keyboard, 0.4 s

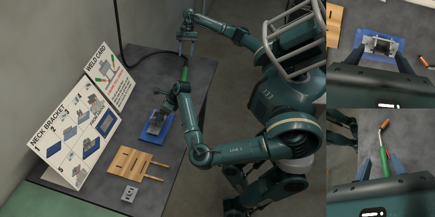R 100 945 1311, -8 83 -56, -99 -1 13, 50. L -36 994 925, -46 87 17, 33 -1 94, 79. Base. Camera 1117, -2 72 69, 100 2 0

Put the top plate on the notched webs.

L> a24 r2 s70
